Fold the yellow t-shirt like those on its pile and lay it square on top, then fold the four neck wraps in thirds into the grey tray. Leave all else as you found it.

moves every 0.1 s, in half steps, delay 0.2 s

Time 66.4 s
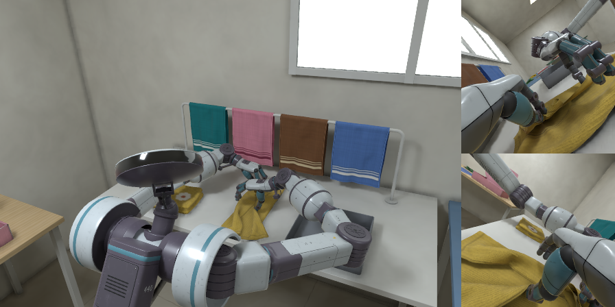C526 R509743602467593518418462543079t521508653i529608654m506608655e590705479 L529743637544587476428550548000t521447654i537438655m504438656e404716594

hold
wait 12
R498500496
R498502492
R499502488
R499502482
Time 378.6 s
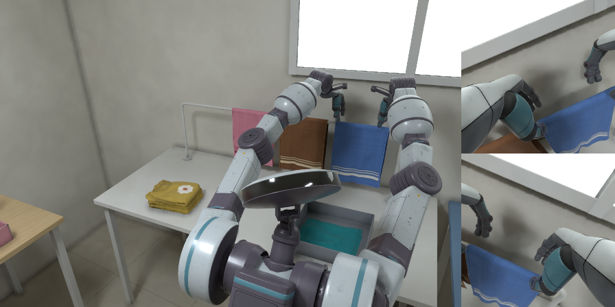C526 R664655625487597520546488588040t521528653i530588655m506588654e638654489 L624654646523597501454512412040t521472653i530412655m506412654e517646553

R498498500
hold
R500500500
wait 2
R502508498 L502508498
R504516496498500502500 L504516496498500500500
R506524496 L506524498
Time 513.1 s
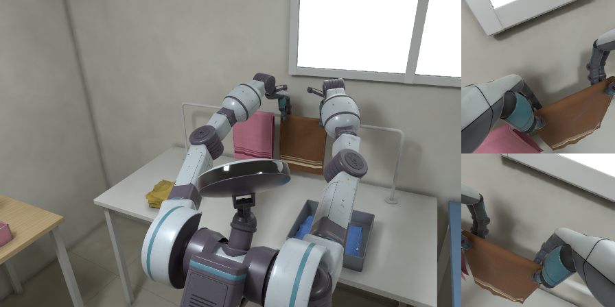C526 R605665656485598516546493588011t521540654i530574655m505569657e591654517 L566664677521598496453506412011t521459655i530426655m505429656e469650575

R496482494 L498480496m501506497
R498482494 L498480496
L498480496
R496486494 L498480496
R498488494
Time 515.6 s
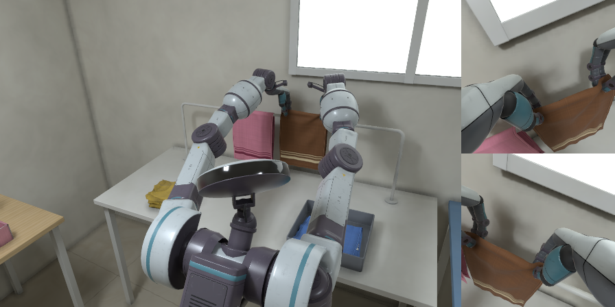C526 R605658655485597517546492588000t522550652i530569654m506568656e587649517 L565658676522598497453507412000t522449652i530430654m506430655e472647574

Rt500503499i500498499m500494497 L500498498
Rt500502499m500495498
R500504498 L500498500
R500502498 L500498500
Ri500499500 L500496498t500495498i500505499
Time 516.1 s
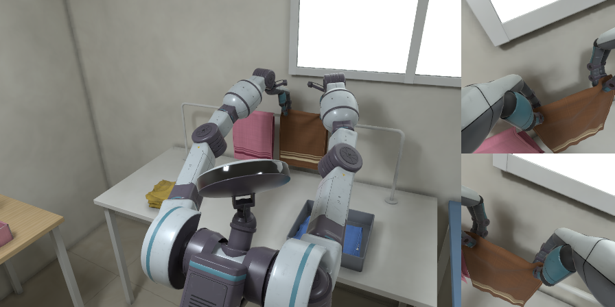C526 R605658655485597516546492588000t521550652i530569654m505567655e586649517 L565658676522598496453507412000t522448652i530430654m505431655e472647573

Lt500498499i500503499m501502499
R500502500 L500498500t500499499i500502499
L500498500
R500500500 L500496500
Ri500498499 Lt500498500
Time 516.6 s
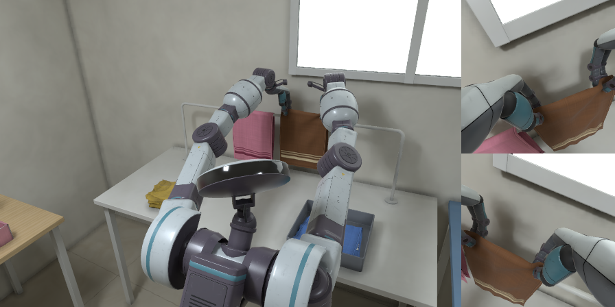C526 R605657655485597516546493588000t521550652i530569654m505565655e586649517 L565657676522598496453507412000t522449652i530430654m506432654e473647573

R500498500t501504499 L500496500
Rt501505499i500497499m500497499
R500496500t500502500i500499500 L500496500
Rt500501500m500498499
hold
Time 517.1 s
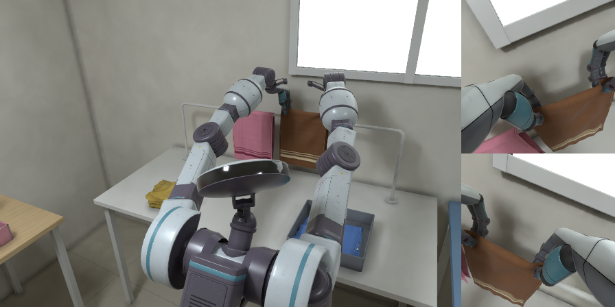C526 R605657655485598516547493588000t522550652i530569654m505565655e585648518 L565656676522598496453507412000t522449653i530430654m506432654e473646573

Rt500502500m501498499
hold
hold
Ri500498499
Rm500497499
hold
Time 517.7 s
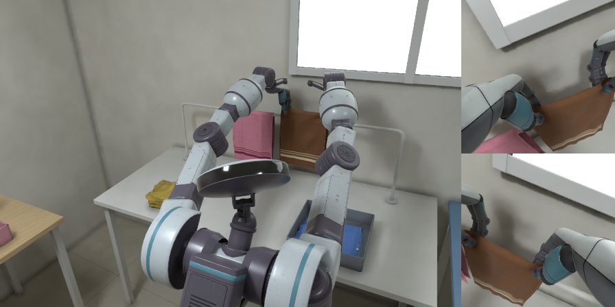C526 R605657655485598516547493588000t521550653i530569654m506564655e584647518 L565656676522598496453507412000t522449653i530430654m506432654e474646573

Rt500503499
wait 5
R498498498502500498500 L498500498502500498500
R496500492506500496500e561524482 L494500494506500496500
R495500488508500494500e580534471 L493500488508500494500t500497499e433512516
R493502484512500495500t500504499i499497500 L493500482510500495500
R489498479516498493500t500503499i499498500 L489498477515500491500t500496499i499503500
R489506475516498493500t501505498i500497499 L485506477517500489500t500495498m500502499
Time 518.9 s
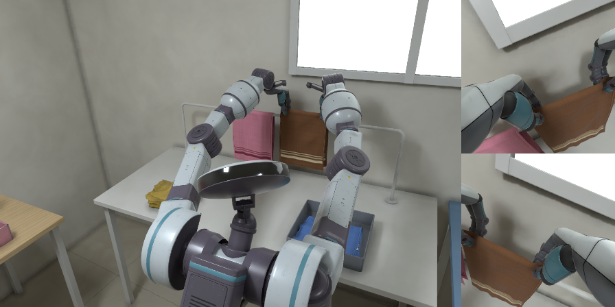C526 R605657654488597520547488588000t521550653i530569654m506564655e594652514 L565657675523597500454511412000t522449653i530430654m506432654e465648575

R487504479519500491500t501506498i500497499m500496499 L487504479519500489500t500494498i500504499
R487506481519500491500t501507498i500496499 L487506479519500489500t501493498i500505498m500503499
R489510479521498491500t501508497m500496498 L487512477521500489500
R489514477523498489500t501510497i500495498 L487516477523502487500t501492497
R489520477523500487500 L489522479523502487500i500505498e430532500
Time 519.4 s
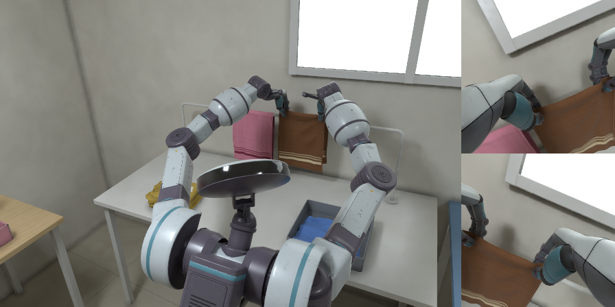C526 R602657649496593536545470584000t522549653i530568654m506563655e613663504 L562657670531593517456530415000t521449652i530430654m506432654e443653578

R489526479523500487500m501496498 L489526481523500487500e436532498
R491532485523500489500 L491528483523500485500e444534499
R493532490523500489500 L495530488523502487500
R496532494521498489500 L496532494521502489500
R498528496521498489500e519538479 L498528498519500489500
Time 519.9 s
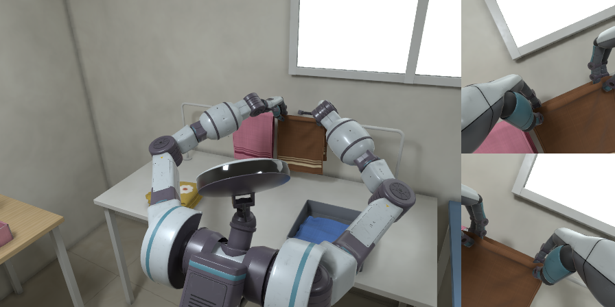C526 R599662644506583555540447575000t522550653i530568654m506563655e626675494 L559662665542583537461553425000t522449652i530430654m506433654e425662578

R500530498519500491500 L500530498519500489500
R500528500519500491500 L500530500519500489500
R500528502517500491500 L500530502517500491500
R500524502514500493500 L500526504514500493500
R500520500510500495500 L500518502510500495500
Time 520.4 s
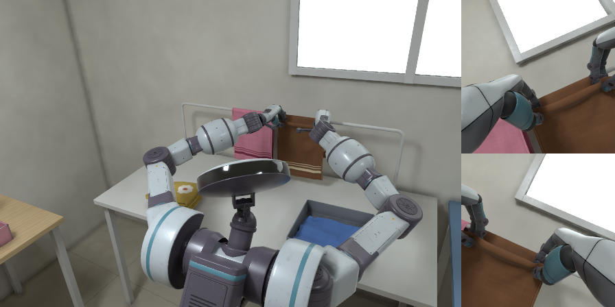C526 R599668643513572569534432565000t522550653i530568654m506563655e631687489 L559668664549571550466568435000t522449652i530430654m506433654e418674578

R500514498508500496500t501508498m500496498 L500512500506500494500
Rt500507498i499496499 L500506500504500496500
Rt500503499i500498500m500497499
hold
Rt500504499i500498499 L500500500
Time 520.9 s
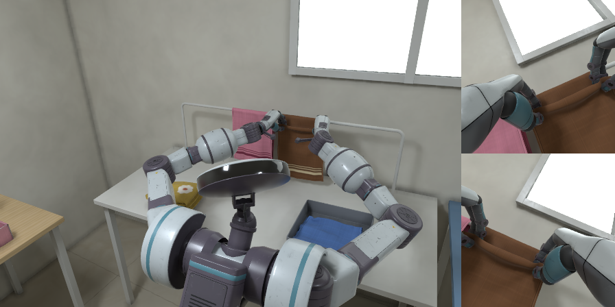C526 R599673644516563576530423557000t522550653i530568654m506563655e631695488 L559673665553563556470577443000t522449652i530430654m506433654e416683578

hold
hold
hold
hold
hold
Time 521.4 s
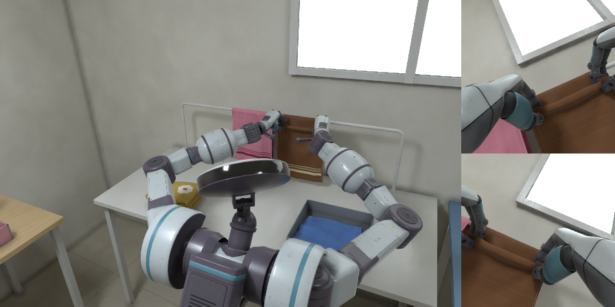C526 R599673644516563576530424557000t522549653i530568654m506563655e631695488 L559673665554563557470577443000t522449652i530430654m506433654e416683578

hold
hold
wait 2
L498502498t501493498m500502499
L496506494t500502500i500498500m500496500
L496506494t500515501i500488501m500487500
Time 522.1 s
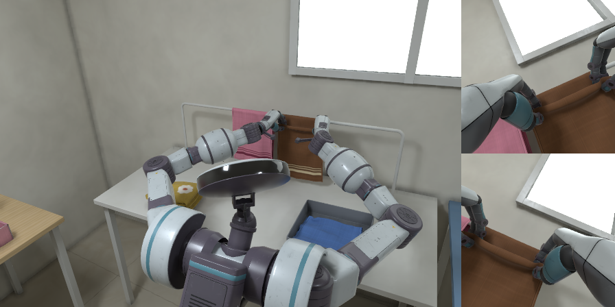C526 R599673644516563576530424557000t522549653i530568654m506563655e631694488 L559673665554563557470577443000t522449652i530430654m506433654e416683578

L496504494t500522501i500483501
L498504494m500486501
L498504494m500491500
L498502494
L496500496
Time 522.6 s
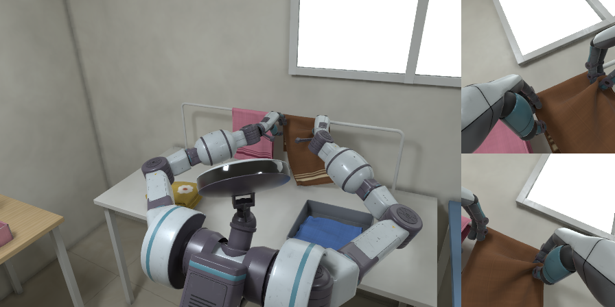C526 R599673644516563576530424557000t522549653i530568654m506563655e631694488 L558675663554563557470577443033t522469653i530414655m506417655e415684578

L498500496
L498498496e496488500
L500494498494500504500e498474500
L498488498488500507500
R500500500 L500482498486500507500
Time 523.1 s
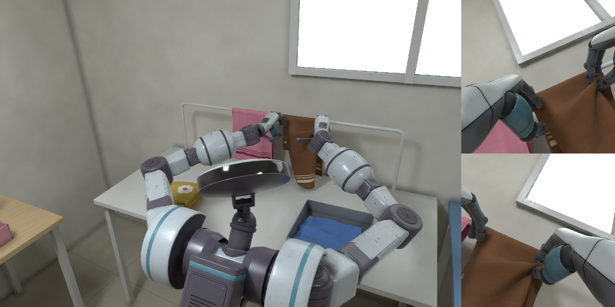C526 R599673644516563576530424557000t522549653i530568654m506563655e631695488 L558675662553563556470576443037t522471653i530413655m506413654e414684577

L498478498486500507500
L500474500485500509500
L500470500485500509500
L500470498486500507500e512452499
L500472500484500507500
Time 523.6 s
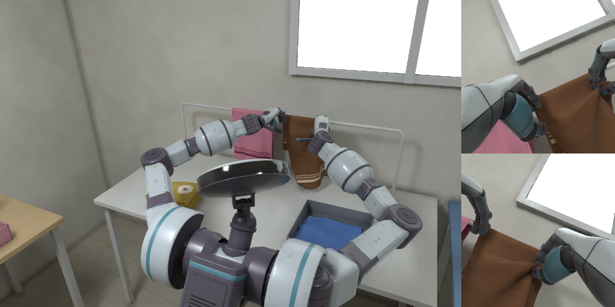C526 R599673644516563576530424557000t522549653i530568654m506563655e631695488 L557669662548574547465566433037t522471653i530413655m506413654e415674577

L502470504483500509500
L504472508483500511500
L507470512481500511500
L509468515481500509500
L511470517481500509500
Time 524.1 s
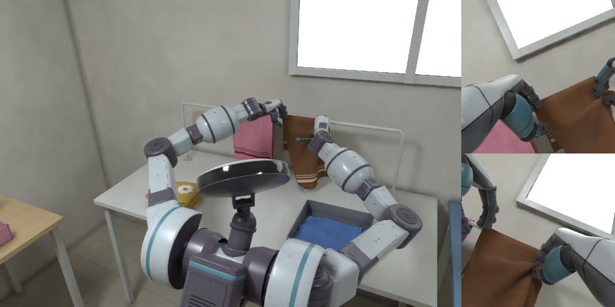C526 R599673644516563576530423557000t522549653i530568654m506563655e631695488 L558663662542584535460552424037t522471653i530413655m506413654e421662577

L511472521481500509500
L511478523483500509500e556464499
L511482523483500511500
L511488521485498509500
L513494519486498507500
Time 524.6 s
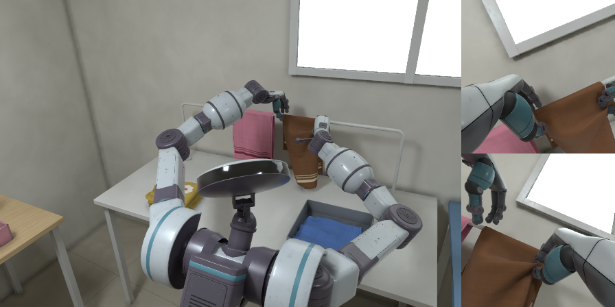C526 R599673644516563576530424557000t522549653i530568654m506563655e631695488 L560656667535592520456534417037t522471653i530413655m506413654e434653578

L511500521488500507500
L511500523488500507500
L511500523488500507500
L513500523488500507500
L513502523488498507500
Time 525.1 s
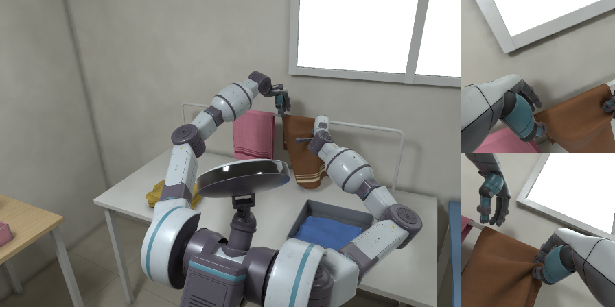C526 R599673644516563576530424557000t522549653i530568654m506563655e631695488 L563655672528596506454519413037t522471653i530413655m506413654e451649577

L513504521490498507500
L509504513494500506500
hold
hold
hold
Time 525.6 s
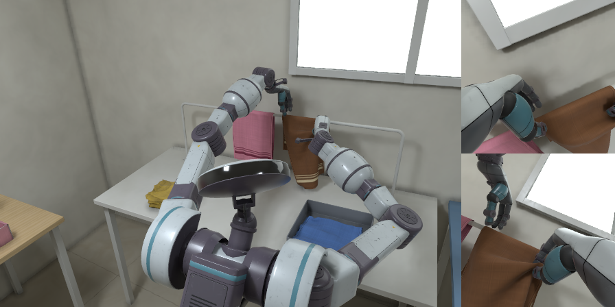C526 R599673644516563576530424557000t522549653i530568654m506563655e631695488 L566656676523597497453508412037t522471653i530413655m506413654e472646573

hold
hold
L502500500
L502500500
hold
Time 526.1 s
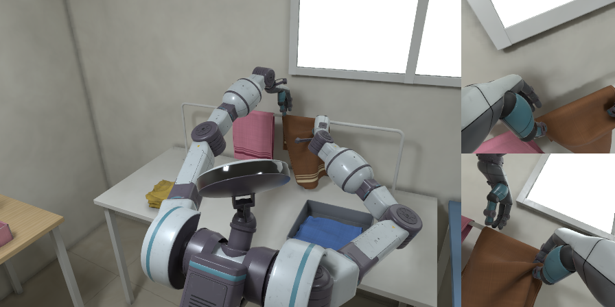C526 R599673644516563576530424557000t522549653i530568654m506563655e631695488 L565656676522597497454508412037t522471653i530413655m506413654e472645573

hold
hold
hold
hold
hold
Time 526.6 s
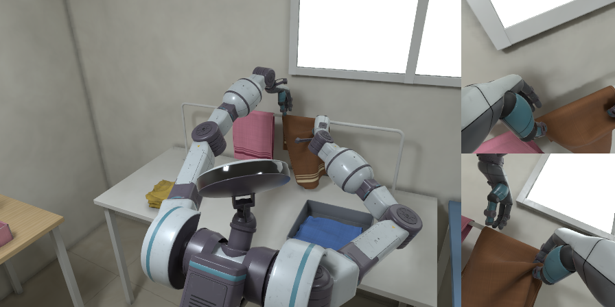C526 R599673644516563576530424557000t522549653i530568654m506563655e631695488 L566656676522597497454508412037t522471653i530413655m506413654e472645573

hold
hold
hold
hold
L500506500
L502514500
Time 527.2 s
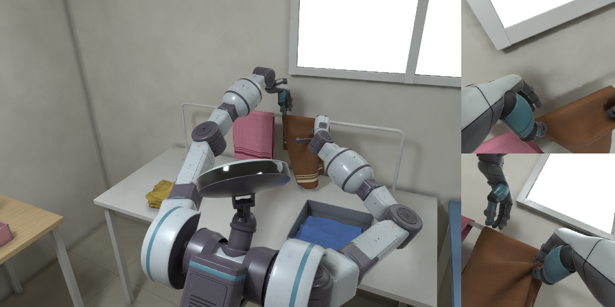C526 R599673644516563576530424557000t522549653i530568654m506563655e631695488 L566656676522597497454508412037t522471653i530413655m506413654e472645573

L502520500
L500522500
L500524500498500502500
L500524500
L504520498
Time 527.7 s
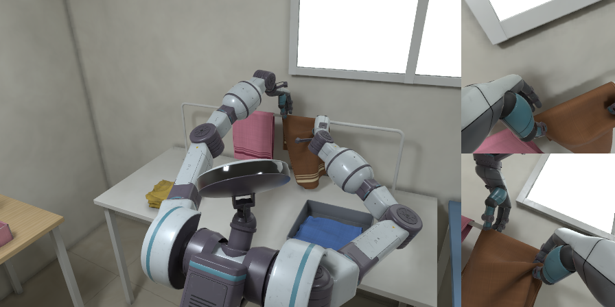C526 R599673644516563576530424557000t522549653i530568654m506563655e631695488 L566660676522597497454508412037t522471653i530413655m506413654e470648574

L502516500
hold
hold
hold
hold
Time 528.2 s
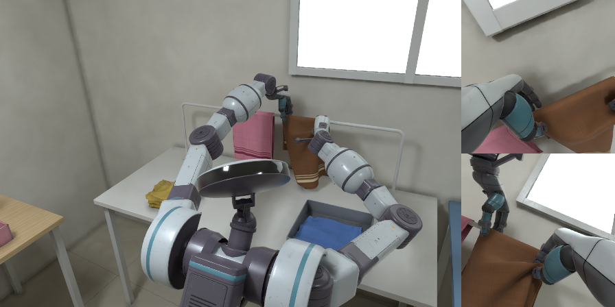C526 R599673644516563576530424557000t522549653i530568654m506563655e631695488 L566664676522598497453507412037t522471653i530413655m506413654e469650575

hold
L498500500
hold
hold
hold
hold
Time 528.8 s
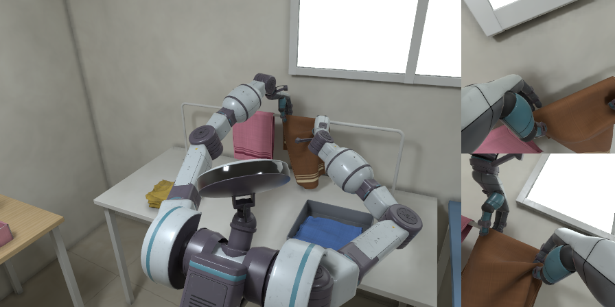C526 R599673644516563576530424557000t522549653i530568654m506563655e631695488 L566664676522598497453507412037t522471653i530413655m506413654e468650575

hold
Lt500499500i500502500
Lt500495500i500505500m500503500
Li500506500m500504500
Lt500495500i500506500m500504500
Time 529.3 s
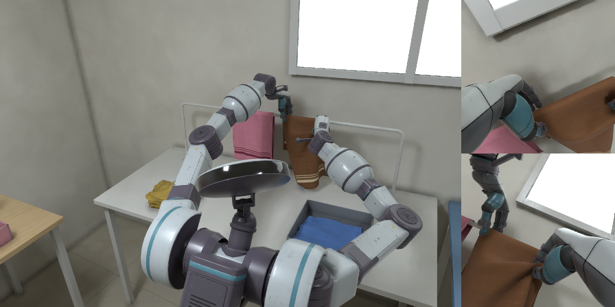C526 R599673644516563576530424557000t522549653i530568654m506563655e631695488 L566664676522598497453507412037t522471653i530414655m506413654e468650575

Lt500496500i500506500m500504500
Lt500497500i500506499m500504500
Lt499497500i500506499m500504500
Lt499496500i500505500m500504500
Lt500496500m500504500
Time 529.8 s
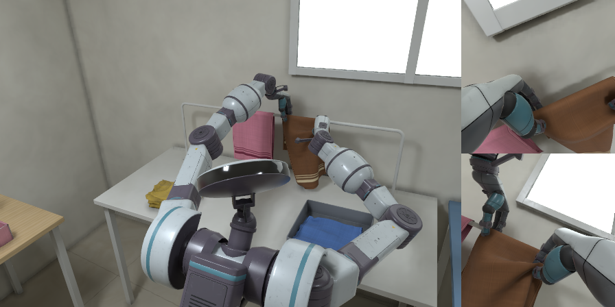C526 R599673644516563576530424557000t522549653i530568654m506563655e631695488 L566664676522598497453507412022t522464653i530423655m506419654e468650575

Lt500496500i500506500m500504500
Lt500496500i500507499m500504500
Lt500495500i499503499m500504500
Lt500494500m500504501
Lt500496500m500505500
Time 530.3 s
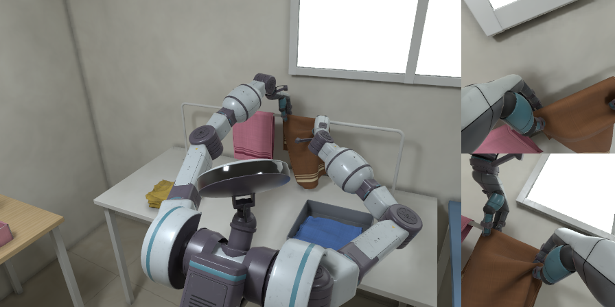C526 R599673644516563576530424557000t522549653i530568654m506563655e631695488 L566664676522598497454507412014t521460654i531426656m506426654e469650575

Lt500498499m500506499
Lm500507499
Lt501494499i500505499m500503499
L498500498t501490498i500507498m500503498
Lt501486496i500509497m500504497
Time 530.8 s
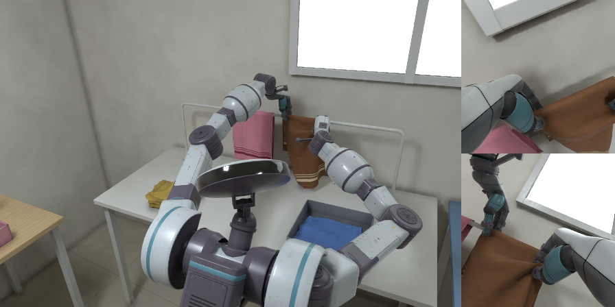C526 R599673644516563576530424557000t522549653i530568654m506563655e631695488 L566664676522598497453507412012t521459654i529425655m506429656e469650575

Lt501485496i500511497m500505497
hold
hold
Lt501487496i500510496
Lt501489497i500509497
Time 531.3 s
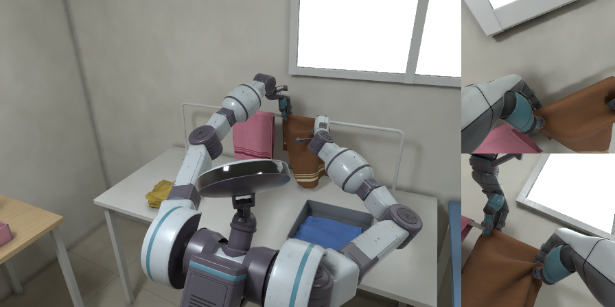C526 R599673644516563576530424557000t522549653i530568654m506563655e631695488 L566664676522598497454507412010t521457654i530425655m506428655e468650575

hold
Lm500504498
hold
Lt501490497
Lt501491498i499508498
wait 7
R498502496t500503499m500498499 L498498498
R498504494t500496500i500505501m500506500
R498504492t500485500i500514500m500516500e506496492
R498502492t500480500i500516500m500520500 Lt501489497i500509497
R496502492i500514500m500513499 Lt501488497i500510497m501505498
R496504494m500510499 Lt501487496
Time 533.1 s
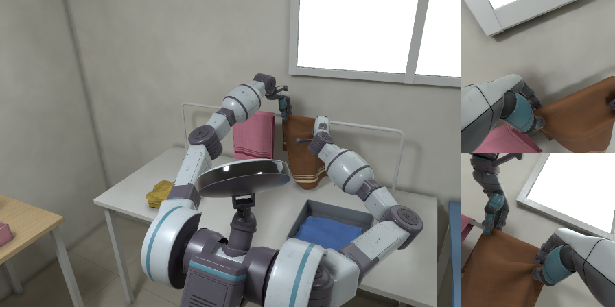C526 R599674643516563576530424557006t522545653i530574655m506569655e632695487 L566664676522598497453507412010t521457654i530425656m505428655e468650575

R496500494i500503500m500506500 Lt501486496i499511497m501506498
R498498494
R498500494 Lt501488497i499510497
R498500496 Lt501487496i500511496
R498494498494500502500 Lt501486496
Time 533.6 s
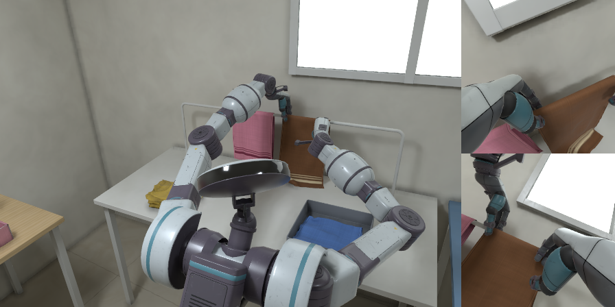C526 R598675641516563576530423557037t522529653i530587654m506587654e633695486 L566664676522598497453507412010t521457654i530425656m506428656e468650575

R500488498488500505500
R500480498486500507500
R498478498486500507500
R498472498486500507500
R498470498486500507500e493456512
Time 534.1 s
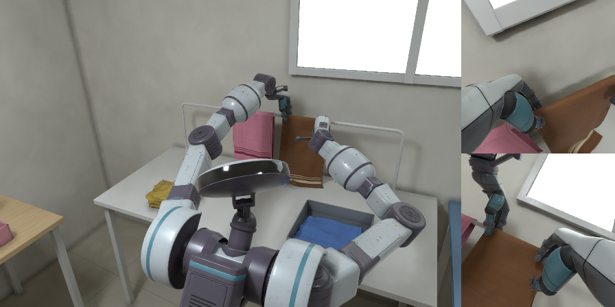C526 R598673641514569571533429562038t522529653i530587654m506587655e632691487 L566664676521598497453507412010t521457654i530425655m506428656e468650575

R500470500486500507500e493454510
R500470500485500509500
R502472502483500509500
R504470506481500509500
R505468510481500509500 Lt501488496i499510497
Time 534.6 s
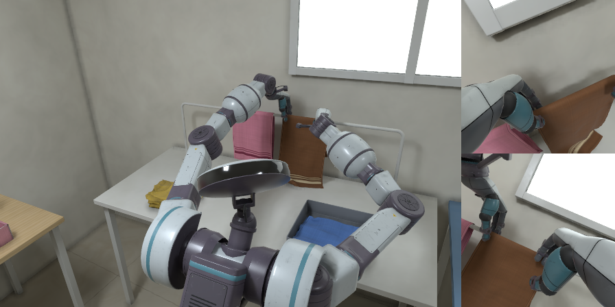C526 R598666640509578562538440571038t522529653i530587654m506587655e631680490 L566664676521598497454507412010t521457654i530425655m506428656e468650575

R507468514481500509500
R509468519483500509500 Lt501487496i500511497
R511472521483500509500 Li500511497
R511476521481500509500
R511482521481500509500
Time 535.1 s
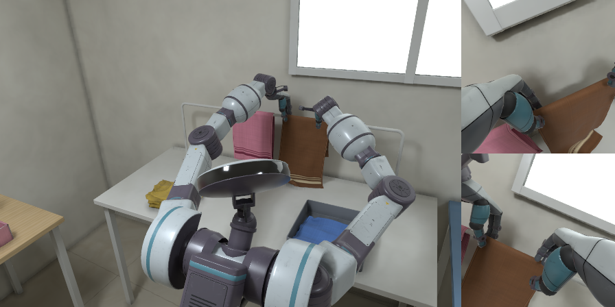C526 R599660643502587549541455579038t522529653i530587654m506587655e624670496 L566664676521598497453507412010t521457654i530425655m506428656e468650575

R511488519485502509500 Lt501488497i499510497
R511494519486502507500 Lt501489497i499509497m500505498
R511496519488500507500 Lt501488497i500510497
R509498521488500507500 Lt501487496m500506497
R511498521488500505500 Lt501486496i500511496
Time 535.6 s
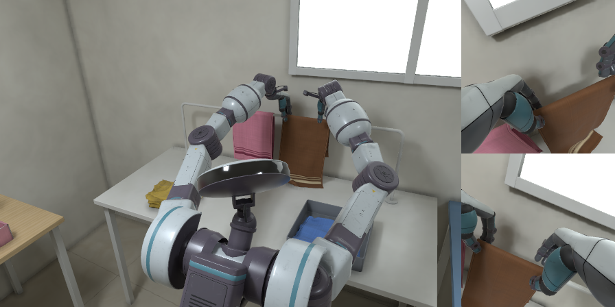C526 R602655648494594534545472585038t522529653i530587654m506587655e612660505 L566664676522598497454507412010t521457654i530425656m506428656e468650575

R509500521488500505500
R511500523488502505500
R511502519490502505500 Lt501488497i499510497m500505498
R503502510494500502500 Lt501489497i499509498
R502500502
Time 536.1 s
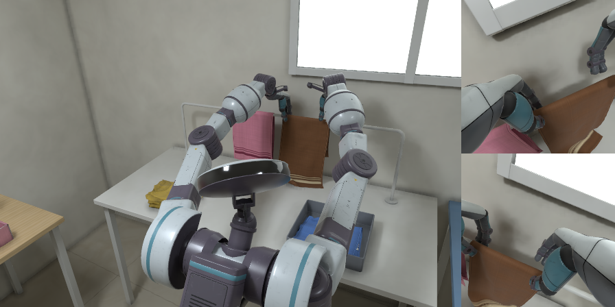C526 R605656653487597521546487588038t522529653i530587654m506587655e595651514 L566665676521598497454507412010t521457654i530425655m506429655e468650575

Lt501488497i500510497
Lt501487496i500511496
Lt501486496
hold
Lt501488497i499510497
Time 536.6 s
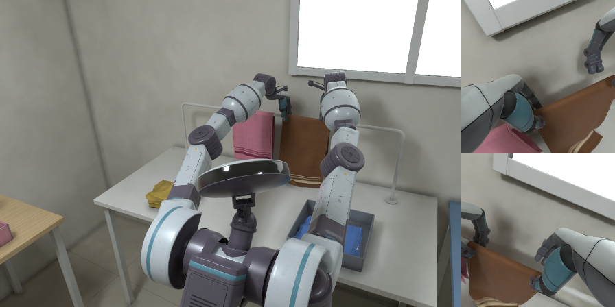C526 R606656655485597517546491588038t522529653i530587654m506587655e588648516 L566664676522598497453507412010t521457654i530425656m505428656e468650575

R498496500
Lt501486496i500511497
R498498500 Lt501488496i500510497
Lt501490497i500509497
Lt501489497i499510497
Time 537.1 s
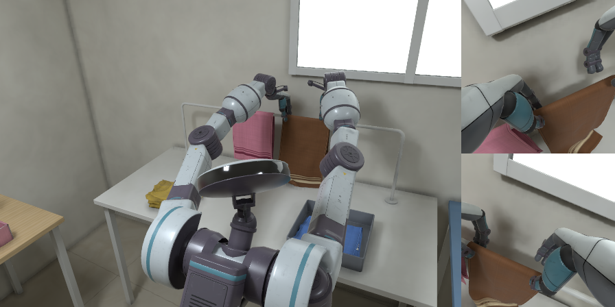C526 R605656655486597517546491588038t522529653i530587654m506587655e587648516 L566664676521598497453507412010t521457654i530425656m505428656e468650575

R500502498 Lt501487497i500511497
R500508498 Lt501488497i500510497
R502516498502500498500
R500522498504500498500 Lt501487496
R500526498504500498500e543528485 Lt501486496i499511496
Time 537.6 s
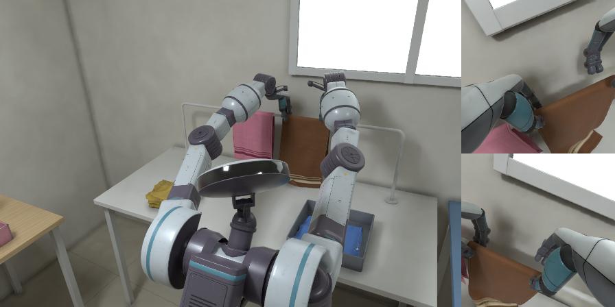C526 R605657655486597517546491588038t522529653i530587654m506587655e589649516 L566664676522598497453507412010t521457654i530425656m505428656e468650575

R502524498504500498500 Lt501488497i499510497
R500522496 Lt501490497i500509498
R500520498502500500500
R500512498502500500500 Lt501489497i500510497
Lt501487496i499511496
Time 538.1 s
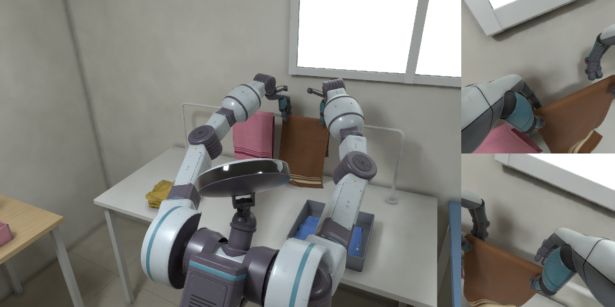C526 R606663655488597521546487588038t522529653i530587654m506587655e599656513 L566664676522598497453507412010t521457654i530425656m505428656e468650575

Lt501490497i499508497m500504498
Lt501489497i499509497m500505498
hold
Rt500504500i500497500m500496500 Li500510497
Rt500505500i500496500m500495500 Lt501487497
Ri500496500m500495500 Li500511497
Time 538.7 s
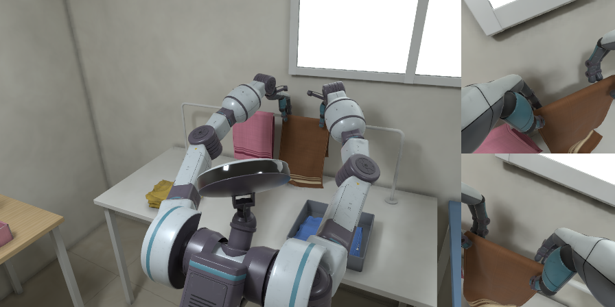C526 R606665654488597521546486588038t522529653i530587654m506587655e601658512 L566664676521598497453507412010t521457654i530425656m505428656e468650575

Rt500504500i500496500m500495500 Lt501487496m501506497
Ri500496500m500495500
Rt500503500i500496500m500495500 Lt501486496
Rt499503500i500496500m500495500 Lt501490497i499509497m500505498
Rt499503500i500496500m500495500 Lt501489497i499510497
